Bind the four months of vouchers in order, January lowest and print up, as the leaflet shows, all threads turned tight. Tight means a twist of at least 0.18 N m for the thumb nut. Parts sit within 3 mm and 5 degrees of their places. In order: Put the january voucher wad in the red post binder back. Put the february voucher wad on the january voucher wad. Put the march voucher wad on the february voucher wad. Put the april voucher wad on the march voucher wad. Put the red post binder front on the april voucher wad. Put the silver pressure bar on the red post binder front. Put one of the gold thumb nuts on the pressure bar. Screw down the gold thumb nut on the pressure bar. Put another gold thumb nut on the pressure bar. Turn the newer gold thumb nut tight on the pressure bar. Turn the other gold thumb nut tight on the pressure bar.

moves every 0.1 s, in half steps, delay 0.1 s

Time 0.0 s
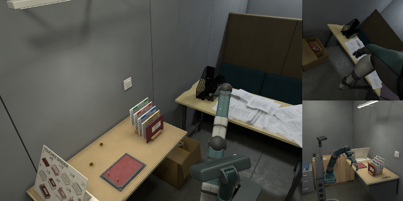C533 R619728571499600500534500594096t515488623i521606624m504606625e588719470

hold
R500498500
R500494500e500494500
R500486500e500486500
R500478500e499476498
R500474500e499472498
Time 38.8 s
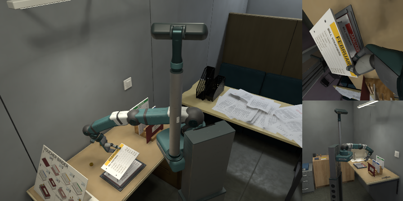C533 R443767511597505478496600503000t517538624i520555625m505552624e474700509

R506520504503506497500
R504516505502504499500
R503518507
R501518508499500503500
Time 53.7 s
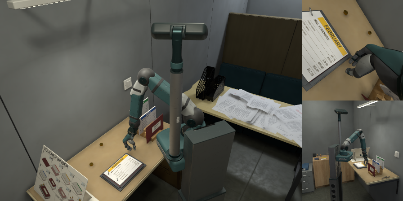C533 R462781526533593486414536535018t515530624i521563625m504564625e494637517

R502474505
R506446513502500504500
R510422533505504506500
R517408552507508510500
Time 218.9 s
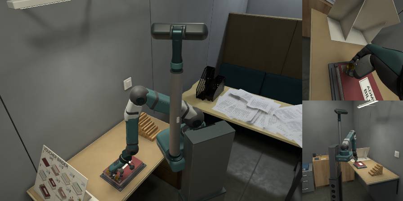C533 R442783468499600501402499481013t514526624i516564626m506544570e486644479

R507500490556418523500
R509502491557418534500t502506501i499499500m500500504
R512506492555424545500t502506501i499499500
R511506495549436550500t501506500m500500503
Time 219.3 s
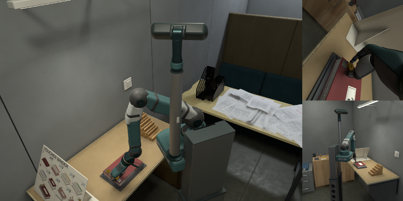C533 R443783467467589532429499430013t515527625i516565626m506544573e485647475

R507504497529464531500i500497499
R499500498503496503500t500508498i501492498m500500499
R492496501475530474500t500512497i501488497m500500497
R487494506456558456500t500514496i501488497
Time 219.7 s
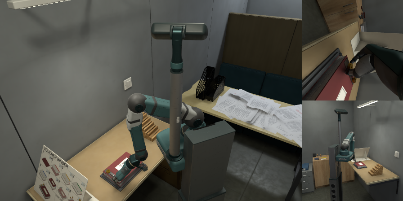C533 R443783467460585535434499425011t515528625i516563625m506544573e484648474

R488494508445576455500t501514496m500500497
R489496509443582462500i502488496m500500497
R493498510444582473500t504511497i502491497m500500497
R496498511451572485500t504508498i501493498
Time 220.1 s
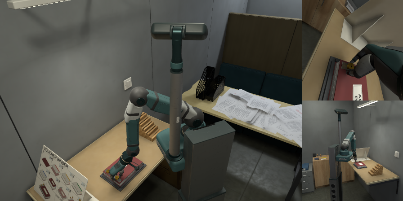C533 R442783468497600507404499472009t512529624i516562625m506544569e486644478

R500498509471544493500t502503500i500498500m500500501
R502500504495508498500t501499500i499501500m500500502
R502500499524466505500t501497500i499503500
R504500494546434514500t501496500i499504500
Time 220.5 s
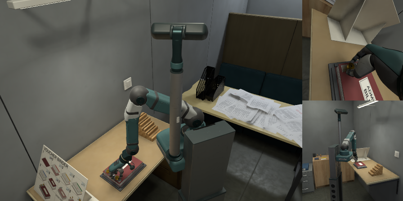C533 R442783468499600501402500481012t513527624i516565625m506544570e486643479

R505500491555418526500
R509502491557418534500t502506500i500495500m500500504
R512506492555424545500t502506500i500495500
R513506494549436550500t502503500i500494500m500500503
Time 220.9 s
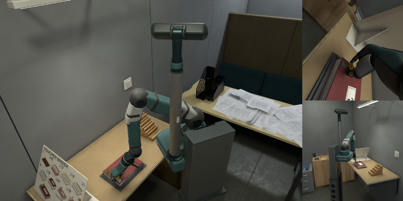C533 R443783467467589532429499430012t514527625i515565626m506544573e485647475

R507504497529464531500t501504499i500497499
R499502498503496503500t500509498i501492498m500500498
R493498503475530474500t501514496i502488496m500500497
R489494505456558456500t501516496i502488496m500500497
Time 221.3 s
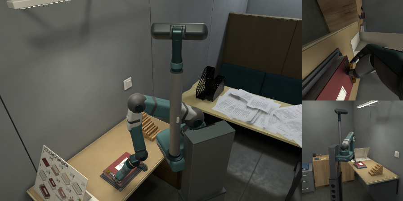C533 R443783467459584535434499425011t514528625i515563625m506544572e484649474

R488494508445574455500i502487496m500500497
R489496509443582462500m500500497
R492498512444582473500t504516496i501488496m500500497
R495498513450576481500m500500497
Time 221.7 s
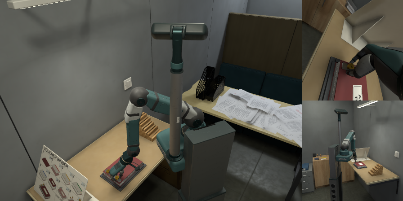C533 R442783467496600508404499471009t513529624i516562625m506544569e486644478

R499500512467548491500
R500500509488520497500m500500497
hold
Rt505514496m500500497
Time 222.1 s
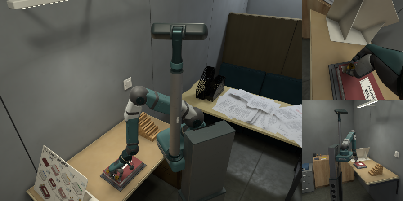C533 R442782467500600494400500492009t512529624i516562625m507544565e485644479

Rt504511497i501491497
Rt501504499i500497499m500500501
R502500505502498499500t500499500i500501500
R503500503514482502500t499497500i500503500
R504500498527460506500t499495500i500504500
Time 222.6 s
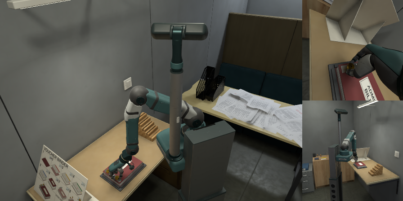C533 R442782468500600495401500490012t513527624i516565625m507544565e486643479

R504500494538444511500t501495500i500505500m500500502
R505500491542436516500t502497500
R507502492543436522500t502500500m500500506
R508504494542440530500m500500506
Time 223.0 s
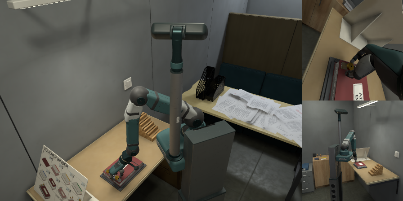C533 R442782468488597521413500451019t514523624i516570625m507544567e486644477

R508504494537446534500t501501500m500500505
R509504496535454535500t501506500i500495500m500500503
R507504497526466530500
R505504498516478521500t500505500i499495500
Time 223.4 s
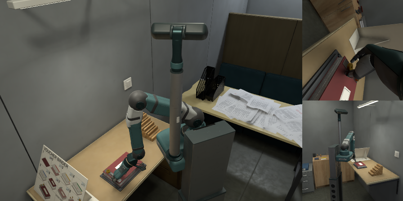C533 R443783467456583536437500423015t515526625i516568626m507544574e483650473

Rt500499500i500495500
R500500500500500500500i500495500
R496498502491510491500i500494500
R495498502485520481500t501508498i501495498
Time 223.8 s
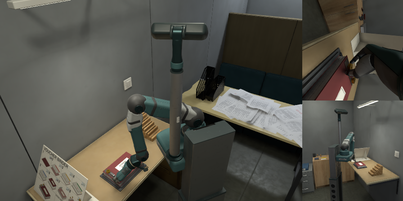C533 R443783467450579537441500420013t515525625i515563626m507544574e483650473

R493496503476532471500t501518495i502486495m500500498
R493496503467544466500t502526492i504478491m500500497
R494496505461552467500t503527491i504476490m500500497
R494496507460558470500m500500497
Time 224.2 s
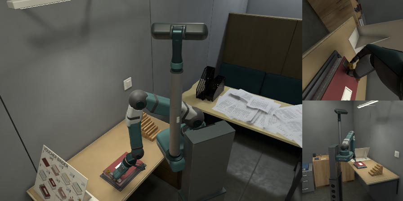C533 R442783467476593529422499437009t513528624i516561625m507544572e485645476

R495496509458562475500t506527491m500500497
R496498511457564482500t508527491m500500497
R499498512462556489500m500500497
R500500511471544493500t508520494i502482493
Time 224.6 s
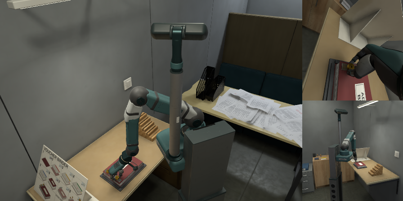C533 R442783467498600504403499477008t509529624i516561625m507544568e486643479

R501500508483526497500t503507499i500494498m500500501
Rt501498500i500501500
Rt502496500i500503500
Rt502494500i500504500
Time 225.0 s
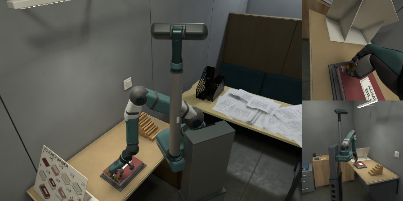C533 R442783468500600493400500493011t508528624i516563625m507544568e485644480

Rt504495500i499506499m500500502
Rt505498501i499506500m500500504
Ri499503500m499500504
R500498500503496501500m499500503
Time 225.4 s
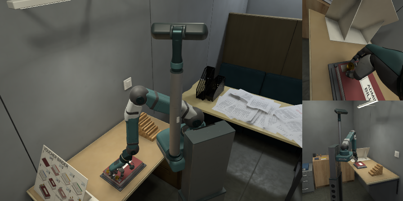C533 R442783468500600493400500493019t513523624i516570625m507544571e485644480

R501498497514480502500t502501500
R501500493527460506500m500500501
R503500492538444511500m500500501
R505500491542436516500
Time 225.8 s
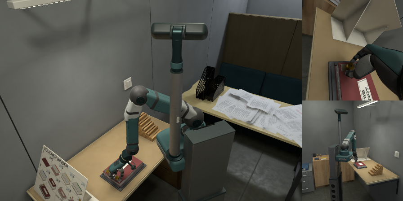C533 R442783468498600506404499474018t515524625i515570625m506544573e486643478

R506502493544436524500
R507504492542440530500
R508504494539446533500
R509504496534454533500t500506500i500496500
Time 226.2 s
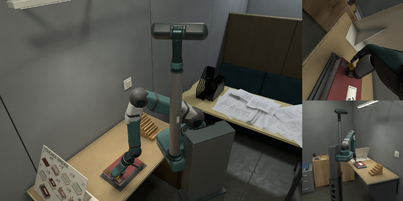C533 R442783467472591531425499434018t515524625i515570625m506544574e485646475

R508504499526466530500
R506504499517478523500t500501500i500496500
Ri500496500
R499500498500500500500i500496500
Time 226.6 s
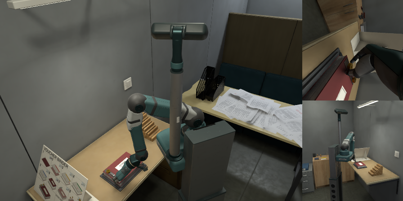C533 R443783467449578537441500419014t515526625i516567625m506544574e482652473

R497498499492510488500i500496500
R496496500484520479500i500495500
R493496503474532472500t500503500i500499500
R491496504468544468500t501512497i501491497m500500499
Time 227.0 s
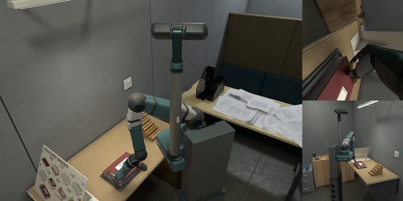C533 R443783467460585535434500425013t515525625i516563626m506544574e484647474

R492496506464552468500t502522494i503482493m500500497
R493496508460558470500t503523493i503479492
R495496509458562475500t503515496i502487496m500500497
R497498508457564482500t504511497i501490497m500500497
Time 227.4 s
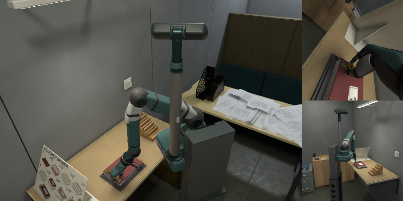C533 R442783468491598518410500456009t513528624i516562625m506544571e486644478

R500498509462556489500t505514496i501488496m500500497
R500500509471544493500t507516495i502485494m500500497
R501500508483526497500t507519494i502482493m500500497
Rt509521493i503480492m500500497
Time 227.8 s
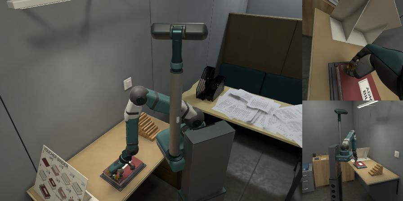C533 R442783467500600494400500491009t511529624i516562625m506544568e485644479

Rt509523492i503477491m500500497
Rt511524491i504476490m500500497
Rt508518495i502482494
Rt503506499i500494498m500500501
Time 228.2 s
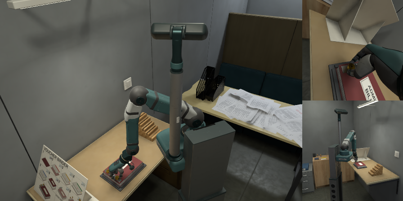C533 R442783468500600493400500493008t512530623i520562625m506544564e485644480

R500498500503496501500t498498500i496501500m500500502
R500498500514480502500t499496500i499503500
R502498499528460505500t500495500i499504500
R502500495538444511500
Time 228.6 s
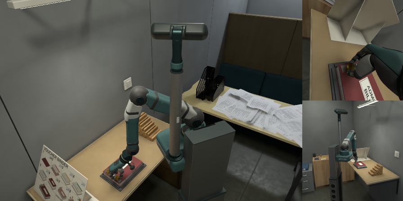C533 R442782468499600500401499483013t510527624i517565626m506544565e486643479

R505500491543436518500t500498500
R507502492544436524500t502499500i500502500m500500503
R508502494541440528500t503500501i499502500m500500506
R508504494539446533500t503500501m500500506
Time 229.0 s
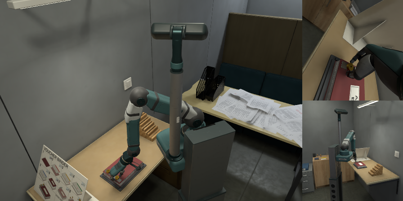C533 R443782468480594526419499442017t511524624i516568625m506544567e485645476

R509504496535454535500t503505501i499495500m500500506
R507504497526466530500t502506500i500495500
R505504498516480521500t501506500i500494500m500500502
R502502499507490510500t501501500i500494500
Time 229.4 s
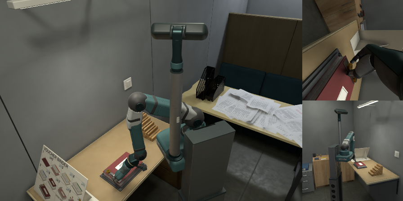C533 R443782467452580536440500420013t514526625i515565626m506544574e483651473

R500500500501500502500i501494500
R496498500493510490500t501508498i501494498
R495498502484520479500t502521494i503484494m500500497
R493496503474532472500t503531489i504475489
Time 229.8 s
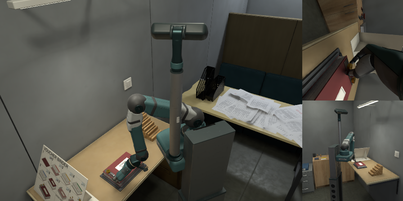C533 R443783467454581536438500421011t514526625i516561626m506544574e484649473

R493496503467544466500t505533487i505473487m500500497
R494496505463552466500m500500497
R494498507460558470500t507533487m500500497
R493496510458564475500t510532488m500500497
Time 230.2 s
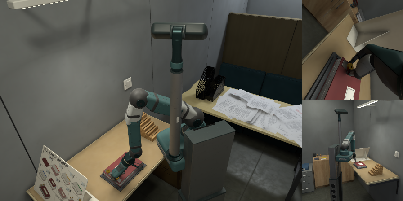C533 R443783467484596524416499446009t510528624i516561625m506544570e486644477

R495498513457564482500
R497498512464556488500i505474488m500500497
R499500513471544493500t506524492i503480492m500500498
R501500513483526497500t499507498i501493498m500500501
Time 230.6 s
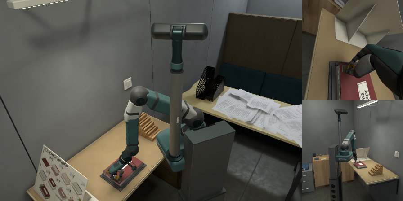C533 R442783467500600499401500484007t513530624i516561625m506544566e486643479

Rt498497500i500501500
R500500511t499495500i500503500
Rt499494500i500504500
Rt502494500i500506500m500500502
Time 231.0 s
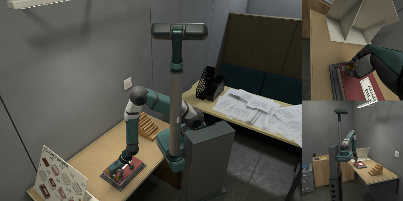C533 R442782468501600494400500492013t510526624i516565625m506544568e485643480

Rt503497500i499506500
Rt504500500i499504500m500501503
R500500500503498501500i500501500m500500502
R501500497512480503500i500499500m500500502
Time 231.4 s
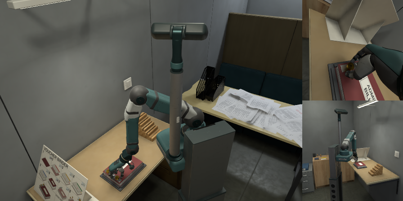C533 R442783468501600494400500492020t514523624i515571625m507544570e485644480

R502498495527460506500t501501500m500500502
R503498492538444511500m500500502
R505500491543436518500
R507502492544436524500m500500502
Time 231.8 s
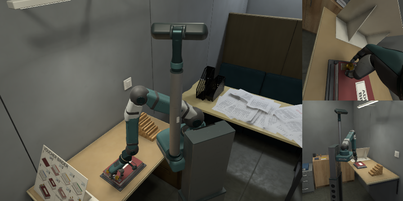C533 R442782468494599514408499462018t515524624i515570625m507544573e486643477

R509504491541440528500
R508504494539446533500
R509504496535454535500t500505500i500495500
R507504497526466530500
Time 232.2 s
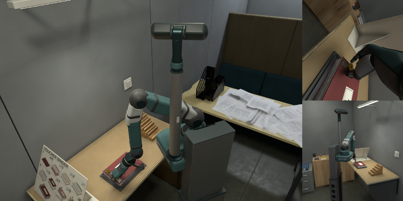C533 R443783467464587534431500427018t515524624i515570625m507544574e484648474

R505504498516478521500i500495500
Rt500499500i500495500
R500500500500500500500i500495500
R496498502491510491500i500494500
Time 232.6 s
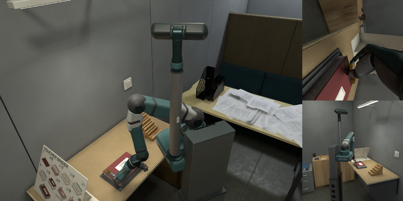C533 R443783467449578537442500419013t515526624i515563626m507544574e483651473

R495498502485520481500t501507499i501495499
R495496502476532471500t502518495i503484494m500500497
R494496505467544466500t503528491i505475489
R494496505461552467500t504529489i505473487m500500497
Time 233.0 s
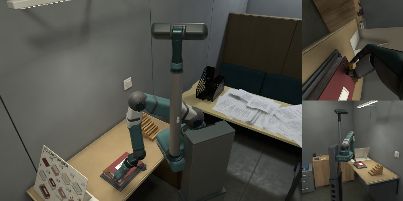C533 R443783467468589532428499430010t514528624i516561625m507544573e485646475

R494496507460558470500m500500497
R496496511458562475500t507529489m500500497
R497496512459564481500t510529489m500500497
R499498513462556489500t512529489m500500497
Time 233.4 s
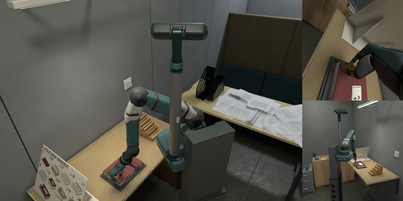C533 R442783467495599511406499466009t508528624i516560625m507544569e486643478

R501498513471546493500
R502500510483526497500t514529489m500500497
hold
Rt515529489i504475488m500500497
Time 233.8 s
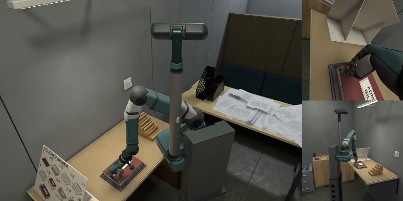C533 R442782467500600493400499492009t508529623i516560625m507544566e485644479

hold
Rt511522493i502481492
Rt503507499i499493498m500500501
Rt498499500i499501500
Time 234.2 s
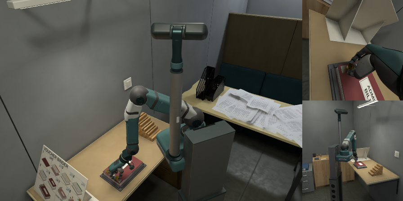C533 R442782468500600493400499492009t510529624i516561625m507544564e485644480

Rt499497500i500502500
Rt500495500i500504500
Rt503494500i499506500m500499505
Rt505497501i499507500m500500506
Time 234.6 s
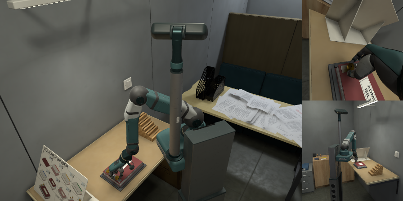C533 R442783468500600494400500492015t508524624i516565625m507544565e485644480

R501498502500500500500t505500501i499505500m499500506
R500498500503498501500i500501500m499500505
R501500497514480502500t502501500i500499500m500500502
R502500495527460506500m500500502
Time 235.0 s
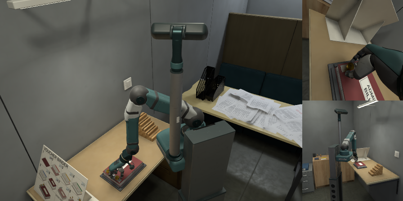C533 R442782468500600495400500490019t514523625i516571625m506544573e486643480

R503500492538444511500
R505500491542436516500
R507502492543436522500m500500501
R507502492542440530500
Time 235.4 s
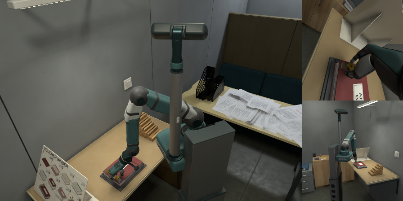C533 R442782468488597521413500451018t514523625i516570625m506544574e486644477

R508504494539446533500
R509504496535454535500t501505500i500495500
R507504497526466530500
R505504498516478521500t500505500i499495500
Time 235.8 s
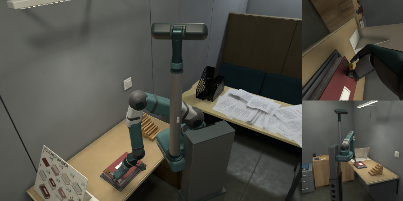C533 R443783467456582536437500423015t515525625i516568626m506544574e483650473

R502502499t500500499i500495500
R500500500501500502500i500495500
R496498502491510491500i500494500
R495498502484520479500t501508499i501494498
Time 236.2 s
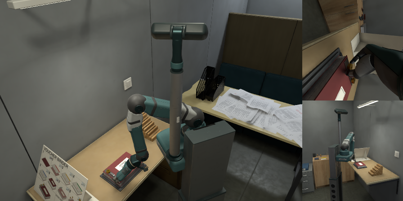C533 R443783467450578537441500419013t515525624i515563626m506544574e483650473

R493496503474532472500t502520496i503484494m500500497
R494496505467544466500t503529490i505475488
R492496506461552467500t503530489i504473488m500500497
R491496509460560470500i505473488m500500497
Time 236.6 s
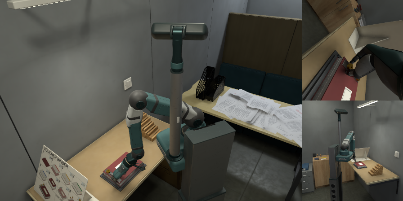C533 R443783467476593529422499437009t514528624i515561625m506544572e486645476

R492498512456564476500m500500497
R495498513457564482500t506528489m500500497
R496498515463556486500t509528489i503475488m500500497
R497500517470546492500
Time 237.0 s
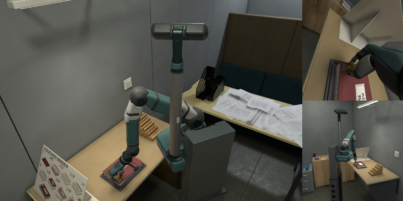C533 R443783466498600504403499476007t509530623i518559625m506544568e486643478

R498500514483528497500t513527490m500500497
R499500513493512499500
Rm500500497
Rt513528489m500501498
